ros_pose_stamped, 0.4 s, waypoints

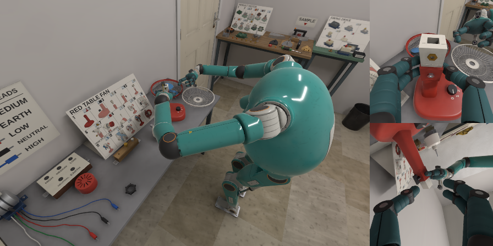R 580 -91 171, 1 100 1, -94 0 34, 43, tips 0 -31 145, 12 29 147, -12 29 147. L 615 56 174, 47 -77 -43, -85 -52 0, 30, tips 0 23 145, 12 -24 146, -12 -24 146. Base. Camera 88 746 796, 34 -61 -71, -86 -51 2
right_pose: {position: {x: 0.5800, y: -0.0906, z: 0.1711}, orientation: {x: -0.403, y: 0.578, z: 0.580, w: 0.409}}
right_gripper: {position: 0.0427}
right_thumb: {thumb_x: 0.0000, thumb_y: -0.0305, thumb_z: 0.1452}
right_index: {index_x: 0.0115, index_y: 0.0293, index_z: 0.1465}
right_middle: {middle_x: -0.0115, middle_y: 0.0292, middle_z: 0.1469}
left_pose: {position: {x: 0.6153, y: 0.0565, z: 0.1737}, orientation: {x: 0.737, y: -0.412, z: 0.468, w: 0.261}}
left_gripper: {position: 0.0301}
left_thumb: {thumb_x: 0.0000, thumb_y: 0.0235, thumb_z: 0.1448}
left_index: {index_x: 0.0115, index_y: -0.0237, index_z: 0.1463}
left_middle: {middle_x: -0.0115, middle_y: -0.0237, middle_z: 0.1462}
base: {forward: 0.0000, left: 0.0000, turn_left: 0.000}

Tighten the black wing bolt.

right_pose: {position: {x: 0.5799, y: -0.0905, z: 0.1713}, orientation: {x: -0.403, y: 0.578, z: 0.580, w: 0.409}}
right_thumb: {thumb_x: 0.0000, thumb_y: -0.0306, thumb_z: 0.1452}
right_index: {index_x: 0.0115, index_y: 0.0294, index_z: 0.1464}
right_middle: {middle_x: -0.0115, middle_y: 0.0293, middle_z: 0.1468}
left_pose: {position: {x: 0.6153, y: 0.0563, z: 0.1772}, orientation: {x: 0.737, y: -0.412, z: 0.468, w: 0.261}}
left_gripper: {position: 0.0151}
left_thumb: {thumb_x: 0.0000, thumb_y: -0.0022, thumb_z: 0.1340}
left_index: {index_x: 0.0115, index_y: -0.0028, index_z: 0.1394}
left_middle: {middle_x: -0.0115, middle_y: -0.0029, middle_z: 0.1393}
base: {forward: 0.0000, left: 0.0001, turn_left: 0.000}
